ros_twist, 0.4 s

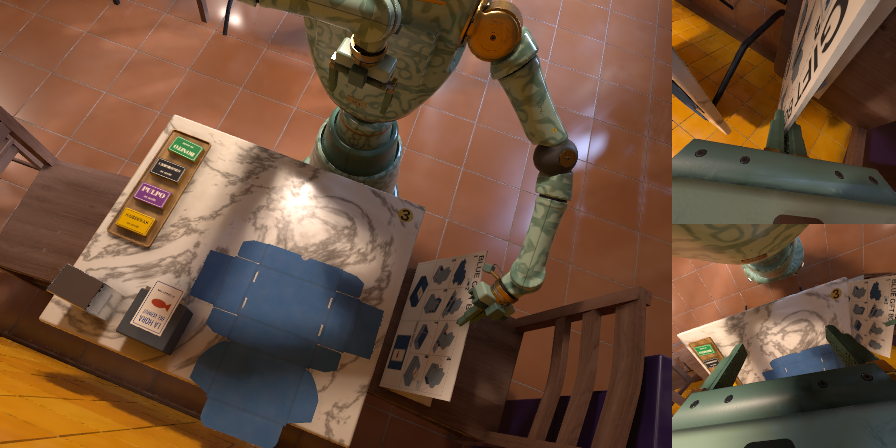R 283 39 1108, 0 0 -100, 0 100 0, 110. L 508 505 718, 60 -31 -74, -7 90 -44, 3. Base. Camera 893 204 1857, -39 -10 -92, -43 90 8

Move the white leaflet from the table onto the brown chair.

right_twist: {linear: {x: 0.000, y: 0.000, z: 0.000}, angular: {x: 0.00, y: 0.00, z: 0.00}}
right_gripper: {position: 0.110}
left_twist: {linear: {x: -0.001, y: 0.002, z: -0.011}, angular: {x: 0.01, y: 0.00, z: 0.00}}
left_gripper: {position: 0.000}
cmd_vel: {linear: {x: 0.000, y: 0.000}, angular: {z: 0.000}}
